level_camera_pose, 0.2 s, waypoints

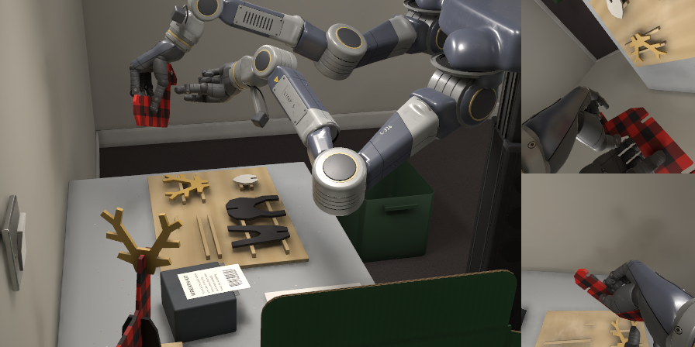R -219 542 1341, 1 91 -41, -99 7 15, 0, tips 17 37 125, 24 53 125, 4 51 125, -13 50 121, -27 50 109. L -153 546 1423, -99 14 8, -15 -55 -83, 38, tips 15 -11 124, 15 -83 125, 6 -44 74, -10 -40 66, -21 -39 60. Base. Camera 1662, 1 46 89, 100 -1 0
R445635585501591459401507515000t500500500i500500500m500500500r500500500l500500500 L462637606401514508485445417038t500500500i500500500m500500500r500500500l500500500 B500500500

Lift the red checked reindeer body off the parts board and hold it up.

R445634586499589454402508518000t501531486i496484492m501491495r501496498 L465641607403523503487455412038
